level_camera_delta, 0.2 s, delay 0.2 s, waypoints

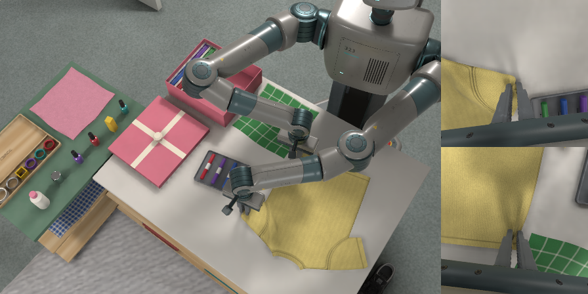R 144 1512 716, 0 100 -1, -89 0 45, 10. L -40 1512 529, 0 100 0, -89 0 46, 11. Base. Camera 1527, -7 89 45, 100 8 0

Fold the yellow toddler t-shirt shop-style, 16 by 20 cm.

R505502497501501499494 L505502498500500499495 B499501500
